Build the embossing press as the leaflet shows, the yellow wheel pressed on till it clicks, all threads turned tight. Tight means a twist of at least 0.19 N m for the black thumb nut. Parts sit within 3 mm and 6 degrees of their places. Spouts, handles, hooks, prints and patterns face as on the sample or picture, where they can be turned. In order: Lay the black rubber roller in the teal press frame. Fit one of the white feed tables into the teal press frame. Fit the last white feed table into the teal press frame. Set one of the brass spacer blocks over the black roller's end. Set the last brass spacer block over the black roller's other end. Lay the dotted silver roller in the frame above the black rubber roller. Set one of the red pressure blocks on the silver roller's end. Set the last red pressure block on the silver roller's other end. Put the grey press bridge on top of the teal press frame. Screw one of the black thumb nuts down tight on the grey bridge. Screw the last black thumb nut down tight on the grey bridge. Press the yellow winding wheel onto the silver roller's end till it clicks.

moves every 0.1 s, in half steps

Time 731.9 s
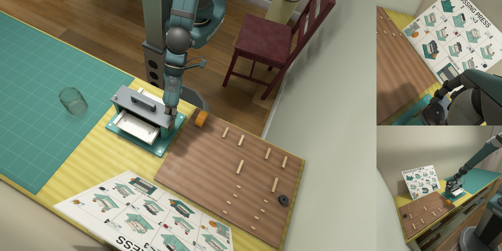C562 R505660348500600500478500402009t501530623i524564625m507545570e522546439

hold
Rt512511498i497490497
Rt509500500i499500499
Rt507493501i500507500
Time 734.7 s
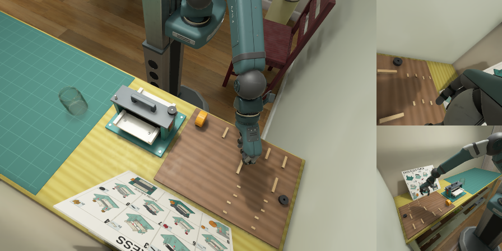C562 R564654306500600500520500402023t515520624i515574625m506544574e538561412

R596500437498486499500
R594500436498488499500
R593500437498488499500
R590500440498490499500
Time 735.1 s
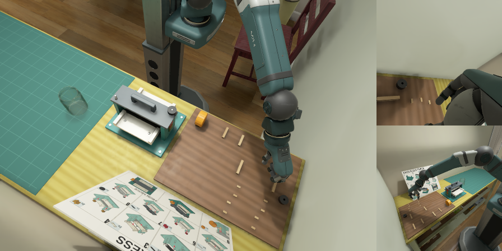C562 R583654292500600500529500404023t515520624i515574625m506544574e546574401

R581500445498490499500
R562500458
R541498474498496499500
R519498490
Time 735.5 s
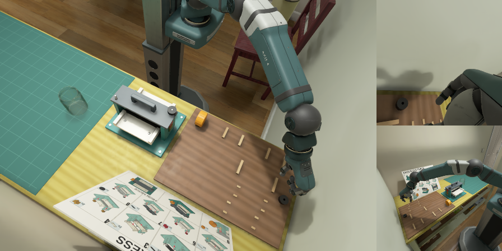C562 R594654285500600500533500405023t515520624i515574625m506544574e552588394

R505498497
hold
hold
B503500500
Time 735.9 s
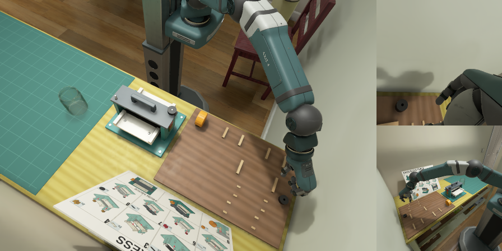C562 R595654285500600500533500405023t515520624i515574625m506544574e553589393

B514500500
B528500500
B537500500
B534500500
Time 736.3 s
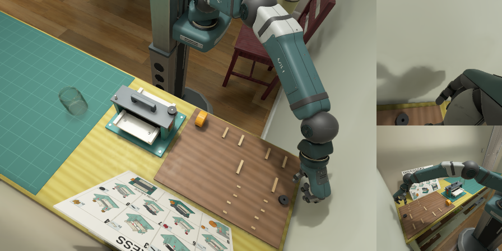C562 R605655279500600500533500405023t515520624i515574625m506544574e561588389

B520500500
hold
hold
hold
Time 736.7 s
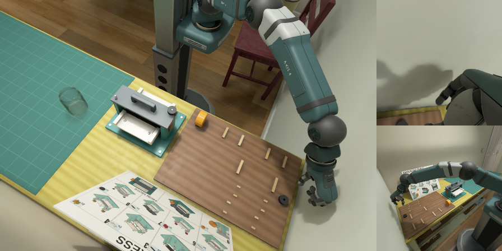C562 R607654278500600500533499405023t515520624i515574625m506544574e566589387

hold
hold
hold
hold
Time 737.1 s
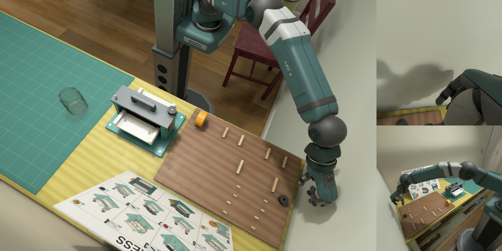C562 R607654278500600500533500405023t515520624i515574625m506544574e566588387

hold
R501522498t500497500i500503500
R501546498
R501574498
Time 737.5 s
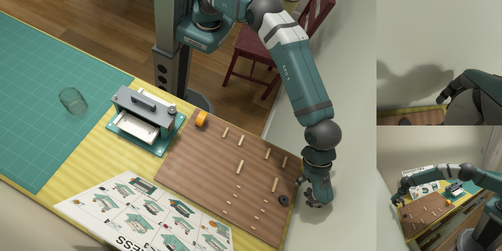C562 R608660277500600500533500405027t515518624i515576625m506544574e566590386

R501590498
R501596498
R501592498
R500572500500500500500
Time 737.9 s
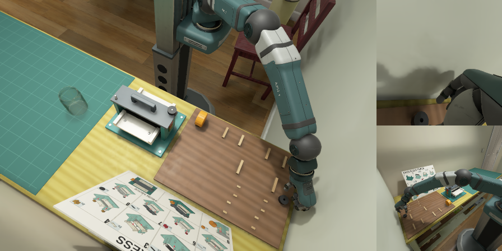C562 R608680277500600500533500405028t515518624i515576625m506544574e567598383

R500550500
R500524500
R500508500
hold
hold
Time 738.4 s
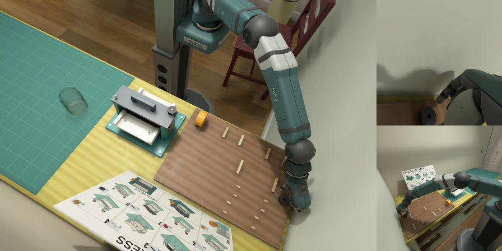C562 R608684277500600500533500405028t515518624i515576625m506544574e567602382

R499512502
R497524500
R497528500
R500522500
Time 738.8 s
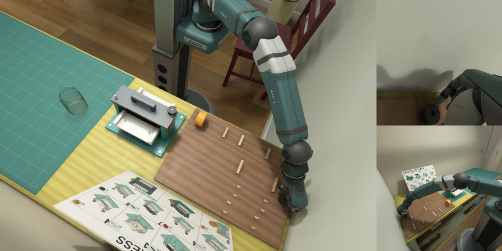C562 R607688277500600500533500405028t515518624i515576625m506544574e567604381

hold
hold
R500500500
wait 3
Rt501505500i500496500
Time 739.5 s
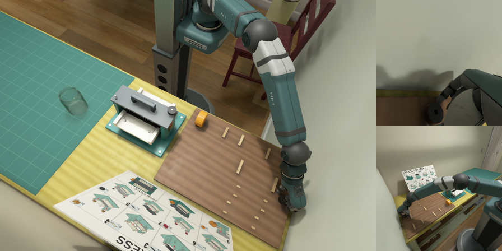C562 R608689277500600500533500405028t515518624i515576625m506544574e567604381

hold
Ri500496500
Rt500504500i500496500
Ri500496500
Rt500503500i500496500
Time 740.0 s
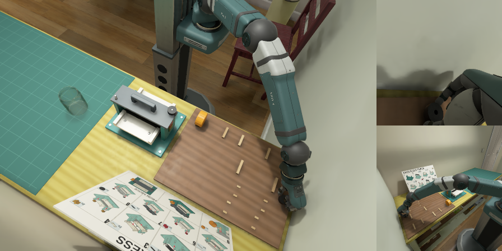C562 R608689277500600500533500405018t515524624i516570625m506544574e567604381

Rt500503500i500496500
Rt500501500i500499500
Rt500502499i500497499m500500499
Rt500506499i500494499m500500497
Rt501508498i501492498
Rt501509498m500500497
Ri501492498m500500497
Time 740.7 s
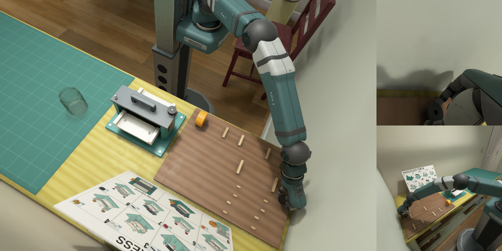C562 R608689277500600500533500405016t515526624i516568625m506544571e567604381

Rm500500497
Rt500508499m500500497
Rm500500497
hold
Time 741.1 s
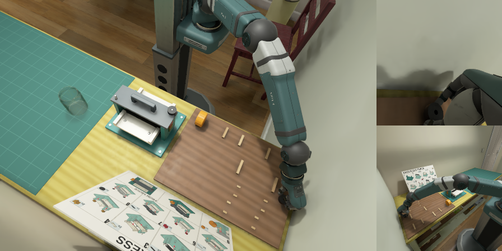C562 R608689277500600500533500405016t515526624i516568625m506544568e567604381

R500486500m500500497
R500464500
R493434502t501508498m500500497
R483412501502502501500
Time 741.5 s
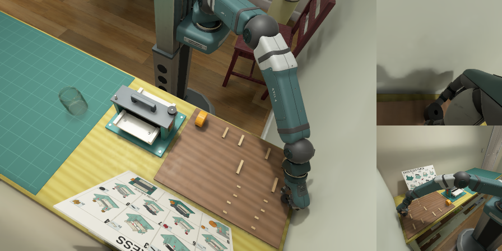C562 R607683277500600500533500405016t515526624i515568625m506544564e567600382

R466402503502504501500
R448406505500508500500m500501499
R430418508500510500500
R413430510500512500500
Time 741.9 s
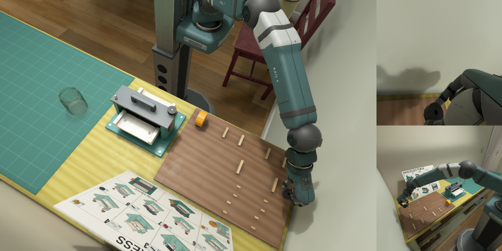C562 R597664278500600500528500404016t515526624i515568625m506545563e562586387

R403444512502514501500
R396456511502516501500
R393468511500516500500
R390476511500516500500
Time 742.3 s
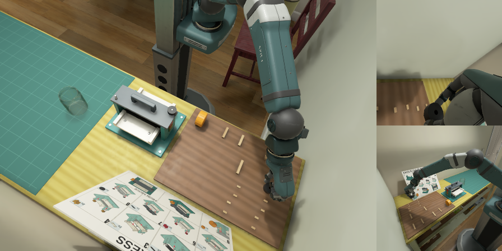C562 R577654281500600500518500402016t515526624i515568625m506545563e553575392

R387482512502516501500
R385486512502518501500
R386492513500518500500
R386494513500518500500
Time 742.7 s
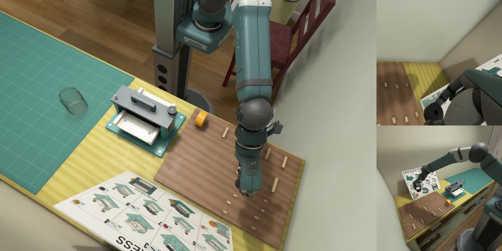C562 R554651284500600500505500400016t515526624i515568625m506545563e544569396

R387498519502518501500
R389498529502518501500
R391500538500518500500
R393498542500518500500
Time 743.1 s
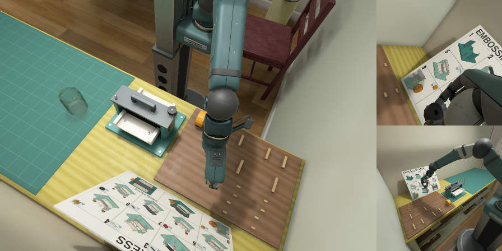C562 R532651289500600500492500400016t515526624i515568625m506545563e536565400

R393500545500518500500
R395500549502518501500
R398500555502518501500
R400498559500518500500
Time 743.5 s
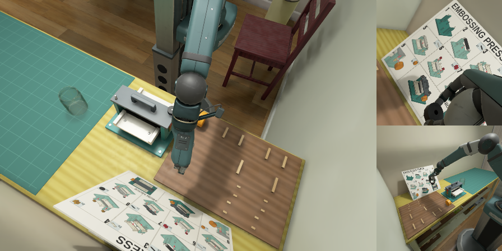C562 R510651299500600500479500402016t515526624i515568625m506545563e529560406

R403500562500520500500
R403500564500520500500
R406500567502518501500
R409500572502518501500
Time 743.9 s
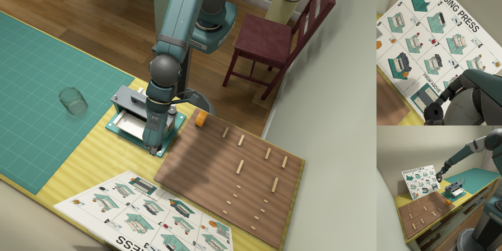C562 R491651313500600500466500406016t515526624i515568625m506545563e524556414

R411498576500520500500
R415498580500520500500
R419500583500520500500
R422500586502520501500
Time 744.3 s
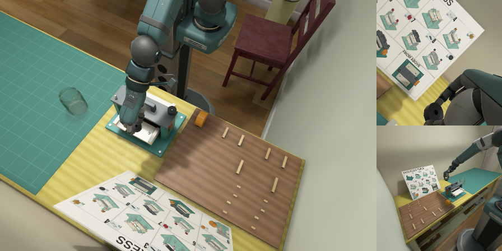C562 R475651329500600500452500412016t515526624i515568625m506545563e521552422

R425500588502522501500
R429500595501522498500
R435500594500522500500
R441500594502520501500
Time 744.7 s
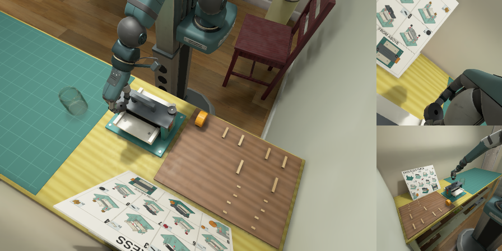C562 R461651347500600499439500421016t515526624i515568625m506545563e519549431

R451504582502518501500
R465510559502512501500
R480512536502508501500
R490508515
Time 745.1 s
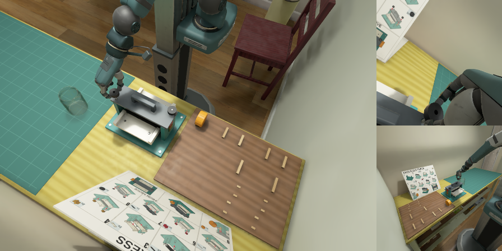C562 R454652360500600500432500427016t515526624i515568625m506545563e519547435

hold
hold
hold
R500506500504498498500
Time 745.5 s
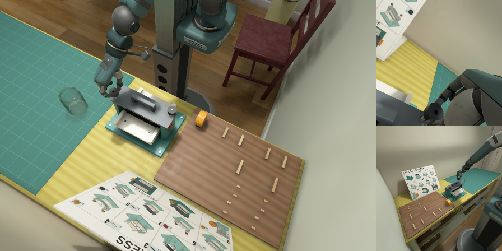C562 R453653360500600500432500427016t515526624i515568625m506545563e518547435

R500514497507496498500
R500518497
R501516498
R502516501
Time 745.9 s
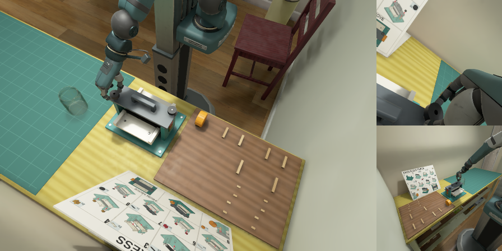C562 R454656360501600503433503426016t515526624i515568625m506545563e517548434

R500516500
hold
R500504500
hold
hold
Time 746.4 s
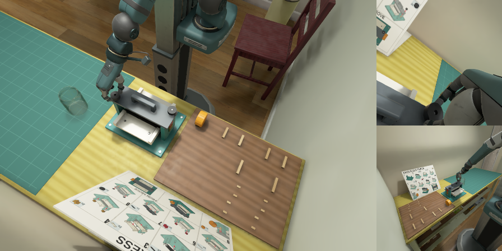C562 R454658360501600503433503426016t516525624i516568625m506545563e516549433

R500502500497502500500t500505499i500497499
R499504502493504502500t499500500i500500501
R490504512496506502500t500498500i500502500
R476504519499508502500t500497500i500503500
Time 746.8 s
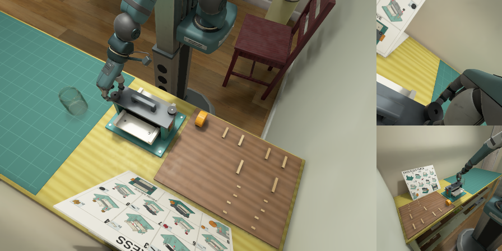C562 R453658361500600500431500427018t515524624i515569625m506545563e516549433

R464502506500506500500
R464500487500504500500t500497500m500499503
R495500478500498500500i500501500m500499507
R529498475500492500500
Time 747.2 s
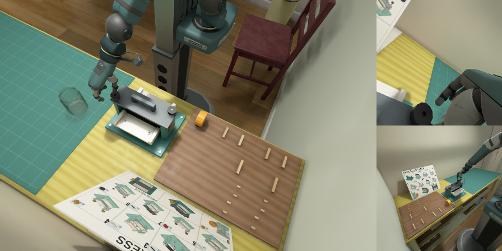C562 R448659360500600500430500429024t513518624i515571625m506544566e513550431

R541498464499488502500
R538500459499488502500t507506500
R543500492t507510500
R548500536t504510499
